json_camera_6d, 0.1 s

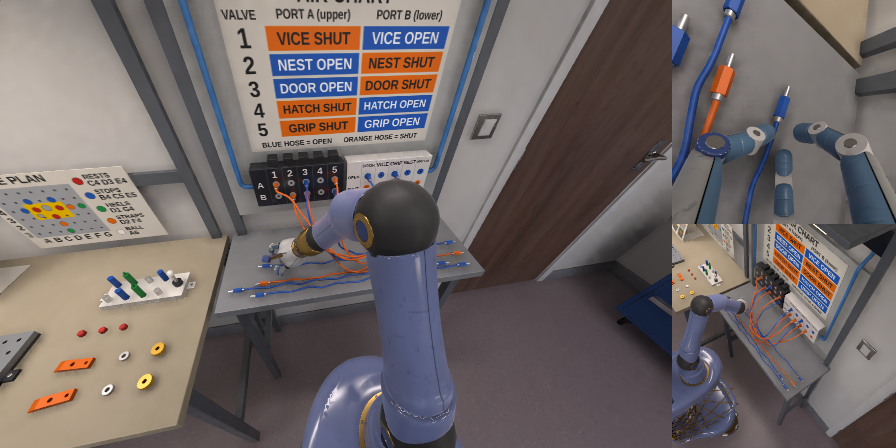R -195 122 746, -61 35 71, 6 -87 48, 22, tips 0 -19 147, 16 10 147, -16 9 147. Base. Head -10 41. Camera 617, 0 -75 -66
{"arm": {"position": [-0.195, 0.122, 0.746], "rotation": [-0.787, -0.337, -0.517, 0.056, -0.873, 0.484], "gripper": 0.022, "thumb": [0.000, -0.019, 0.147], "index": [0.016, 0.010, 0.147], "middle": [-0.016, 0.009, 0.147]}, "base": [0.000, 0.000, 0.000], "head": [-0.176, 0.717]}

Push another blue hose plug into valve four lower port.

{"arm": {"position": [-0.206, 0.126, 0.754], "rotation": [-0.787, -0.341, -0.514, 0.062, -0.873, 0.483], "gripper": 0.022, "thumb": [0.000, -0.019, 0.147], "index": [0.016, 0.010, 0.147], "middle": [-0.016, 0.009, 0.147]}, "base": [0.000, 0.000, 0.000], "head": [-0.176, 0.717]}
